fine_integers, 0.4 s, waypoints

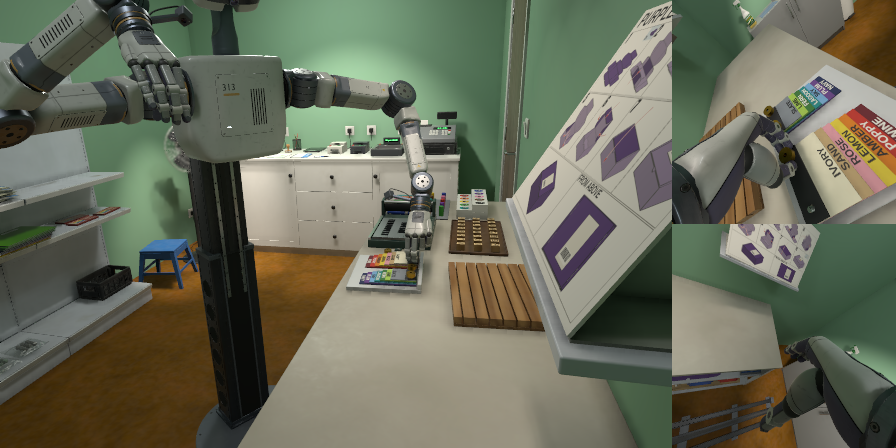R 455 -326 524, 0 0 -100, 100 0 0, 96, tips 15 -12 123, 21 106 124, 4 106 125, -13 107 122, -28 104 102. L 391 371 53, 0 0 -100, -56 83 0, 17, tips 16 -30 124, 24 -62 125, 6 -63 125, -10 -43 56, -22 -41 51. Base. Camera 1233 -605 559, -74 60 -29, 64 77 -5
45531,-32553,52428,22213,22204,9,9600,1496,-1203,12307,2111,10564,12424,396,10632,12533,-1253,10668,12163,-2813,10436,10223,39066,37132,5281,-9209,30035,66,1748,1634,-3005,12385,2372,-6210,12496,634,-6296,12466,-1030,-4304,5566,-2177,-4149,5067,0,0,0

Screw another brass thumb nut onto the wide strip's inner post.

45638,-32575,52397,22219,22210,13,9600,1492,-1200,12307,2112,10562,12425,393,10631,12533,-1256,10666,12164,-2814,10434,10224,39344,37135,5260,5634,30960,28,292,1535,-4299,12001,2242,-5887,12402,544,-5713,12254,-1054,-4338,5545,-2135,-4145,5063,13,-15,-2
